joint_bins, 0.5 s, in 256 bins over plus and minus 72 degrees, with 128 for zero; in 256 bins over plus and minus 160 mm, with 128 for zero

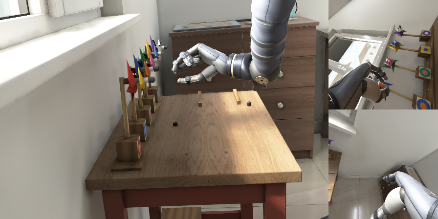R joints 76 49 -51 113 61 -99 50, 545 -226 419, 0 0 -100, 100 0 0, 96, tips 15 -12 123, 21 106 124, 4 106 125, -13 107 122, -28 104 102. L joints 26 78 -88 115 -65 -80 96, 446 435 172, 72 58 -39, -66 37 -66, 20, tips 15 -30 124, 24 -64 125, 7 -64 125, -10 -40 66, -22 -39 59. Torso joints 718. Base. Camera -214 1243 393, 64 -71 -29, -76 -65 -8

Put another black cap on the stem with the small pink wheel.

128 128 128 128 128 128 128 255 128 128 128 128 128 128 128 128 128 128 128 128 128 128 128 136 127 136 134 167 151 124 52 128 128 128 128 128 128 128 128 128 128 128 128 128 128 128 128 128 128 128
